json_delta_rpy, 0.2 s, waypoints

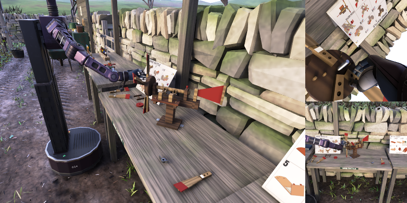R 575 -587 281, 74 -67 1, 67 74 4, 12, tips 12 25 104, 20 49 105, 6 50 105, -8 36 47, -18 35 43. Base. Camera 266 -1545 617, 31 84 -44, 94 -33 3

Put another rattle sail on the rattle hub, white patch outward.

{"arm": {"position": {"x": -0.4, "y": -0.3, "z": -0.2}, "rotation": {"roll": 0.1, "pitch": -0.1, "yaw": 0.2}, "grip": 0.41, "thumb": {"thumb_x": -0.1, "thumb_y": -10.6, "thumb_z": -0.3}, "index": {"index_x": 0.2, "index_y": 12.3, "index_z": -0.3}, "middle": {"middle_x": 0.5, "middle_y": 12.4, "middle_z": -0.2}, "ring": {"ring_x": 0.0, "ring_y": -1.0, "ring_z": 3.0}, "little": {"little_x": 0.5, "little_y": -1.0, "little_z": 1.0}}, "base": {"forward": 0.3, "left": -0.3, "turn_left": 0.0}}
